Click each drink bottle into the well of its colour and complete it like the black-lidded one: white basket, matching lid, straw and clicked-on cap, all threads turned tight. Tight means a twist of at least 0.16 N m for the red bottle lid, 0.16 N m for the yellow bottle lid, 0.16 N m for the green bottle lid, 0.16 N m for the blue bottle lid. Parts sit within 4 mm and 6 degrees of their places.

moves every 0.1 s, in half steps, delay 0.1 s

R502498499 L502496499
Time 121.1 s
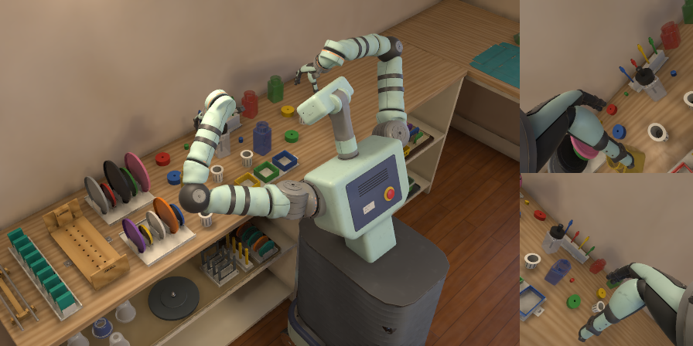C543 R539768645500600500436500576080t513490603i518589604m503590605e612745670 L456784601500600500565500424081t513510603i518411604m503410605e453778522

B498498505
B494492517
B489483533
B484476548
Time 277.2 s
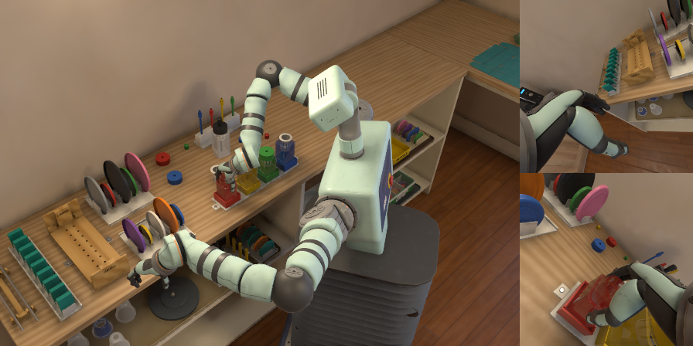C543 R470823582499600500434499575049t513507605i520569605m505569605e508740624 L430792457500600500599500484060t513497604i520425605m506424605e517739417

hold
R502492501501498502500t501527495i499486498m500487497
Rt499500500i500499500m500499500
Rt500499500i500501500m500501500
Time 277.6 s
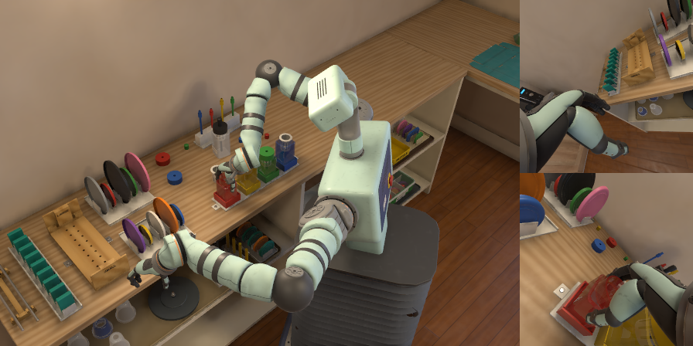C543 R470823582498600500433499574051t513506605i520570605m505570605e508740624 L430792457500600500599500484060t513497604i520425605m506424605e517739417

R502492501500502500500t500499500i500502500m500502500
Rt500499500i500502500m500502500
Rt500499500i500503500m500502500
Rt500493499i500508500m500507500
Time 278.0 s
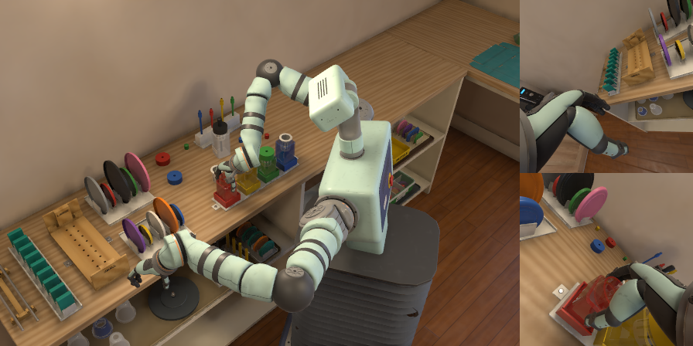C543 R470822582498600500434499575056t513504605i520572606m505572606e508740624 L430792457500600500599500484060t513497604i520425605m506424605e517739417

R502496501t500490500i500512500m500512500
R502488501t500493500i500509500m500510500
R502474501t500498500i500503500m500504500
R502452501i500498500e511480509
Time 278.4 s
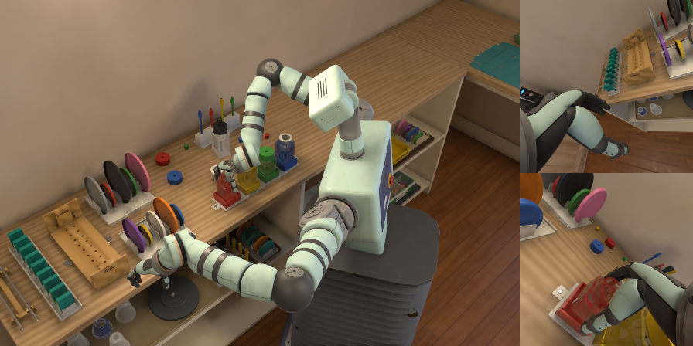C543 R470819582498600500434499575075t513496604i520583606m505583606e509738625 L430792457500600500599500484060t513497604i520425605m506424605e517739417

R503436503t500503500m500498500
R501436510500494500500t499505500i500497499m500496499
R497444518500486500500t500505500i500497499
R492460530500476500500t500505500i500496500m500495500
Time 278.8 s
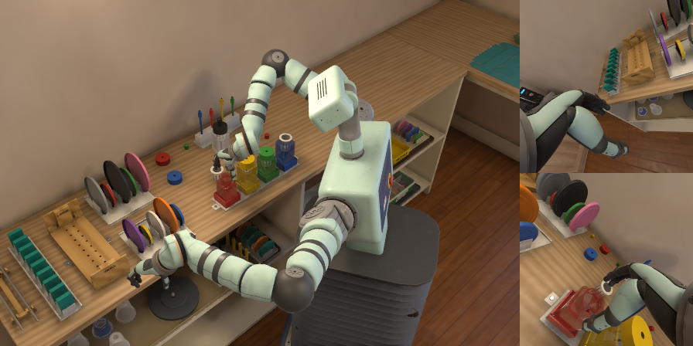C543 R470807584498600500430499572066t513500605i520579605m505579605e514732629 L430792457500600500599500484060t513497604i520425605m506424605e517740417

R487474539500468500500t500506500
R485486546499466498500t500518500i499491501m500491500
R485492548500464500500t499500500i500498500m500499500
R485496546500464500500t500496500
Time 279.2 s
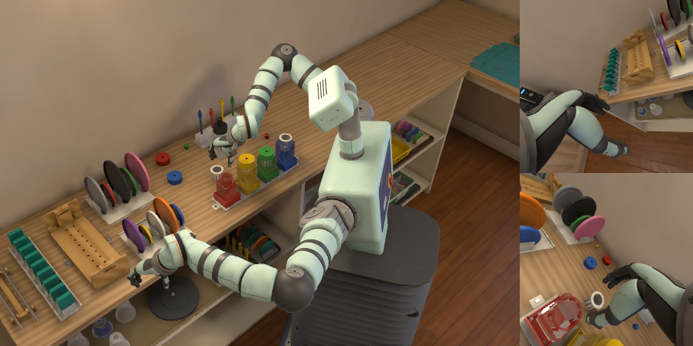C543 R466803593499600500414499552048t513512605i520573606m505573605e522736644 L430792458500600500599500484060t513497604i520425605m506424605e517740417

R485502546500464500500
R484512544500462500500m500501500
R486526544500464500500
R489546539500470500500
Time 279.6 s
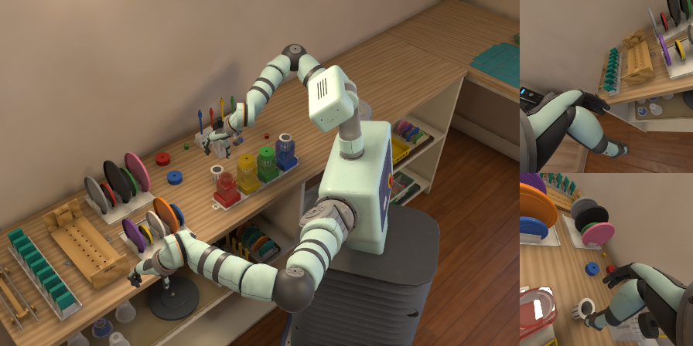C543 R462806603500600499403500526059t513504605i520575605m505576605e530745655 L430792457500600500599500484060t513497604i520425605m506424605e517740417

R491562532501476502500
R496560520501484502500
R498550509500492500500
R501534502
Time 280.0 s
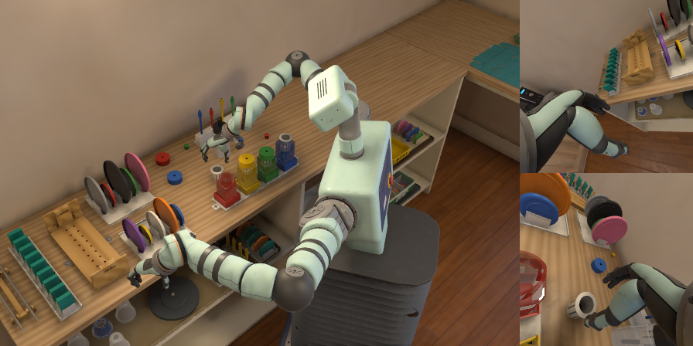C543 R461819608500600500401500513059t513504605i520575605m505576605e532754658 L430792458500600500599500484060t513497604i520425605m506424605e517740417

R502520501
hold
hold
hold
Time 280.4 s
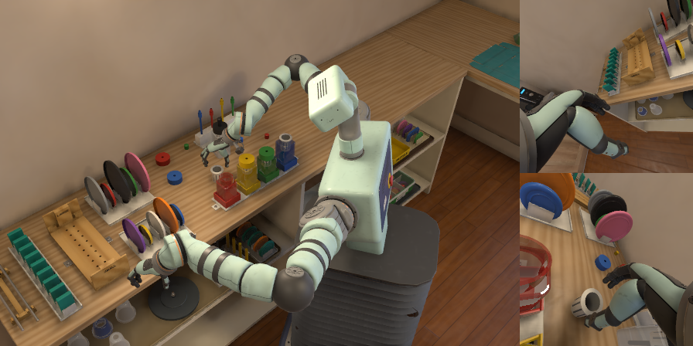C543 R461822608500600500401500513059t513504605i520575605m505576605e532755658 L430792457500600500599500484060t513497604i520425605m506424605e517740417

R502508501
R504518499
R504528499
R502532501t500502500i500497500m500497500
